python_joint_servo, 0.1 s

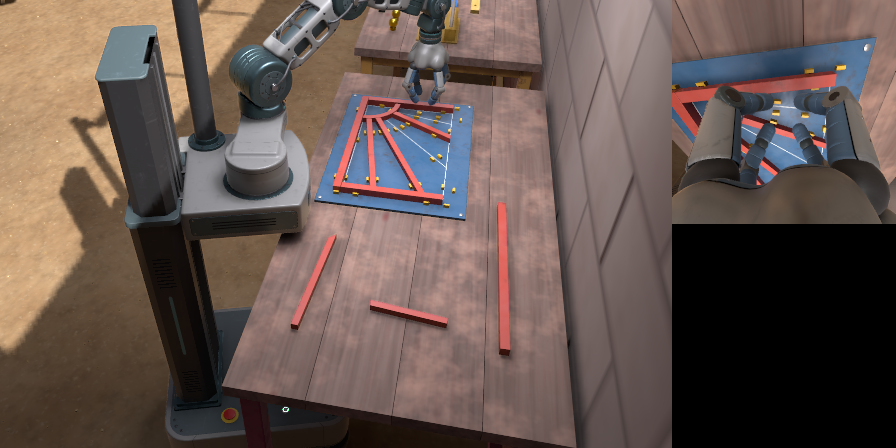R joints -82 54 51 63 6 67 92, 533 382 72, 1 -4 -100, 35 -93 4, 44, tips 0 -32 157, 31 0 157, 0 31 157, -31 0 157. Torso joints 584. Base. Camera 100 -1155 980, 9 74 -66, 99 -12 0
arm.servo_j([-1.437, 0.951, 0.884, 1.091, 0.104, 1.174, 1.600])
arm.gripper.move(0.044)
arm.move_thumb(0.000, -0.032, 0.157)
arm.move_index(0.031, 0.000, 0.157)
arm.move_middle(0.000, 0.031, 0.157)
arm.move_ring(-0.031, 0.000, 0.157)
torso.move(0.584)
base.move(0.000, 0.000, 0.000)

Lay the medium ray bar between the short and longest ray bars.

arm.servo_j([-1.459, 1.012, 0.851, 1.130, 0.269, 1.167, 1.550])
